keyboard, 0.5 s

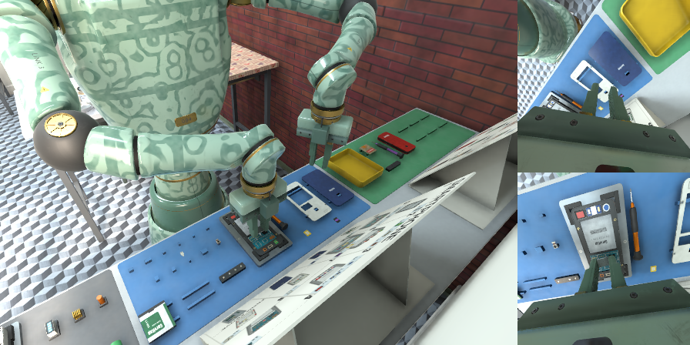R -5 503 408, -1 100 -1, 80 1 60, 20. L 141 429 550, 0 100 -1, 92 -1 -40, 20. Base. Camera 542, -1 64 76, 100 1 0

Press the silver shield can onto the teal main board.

R> d11 f7 w6 x1
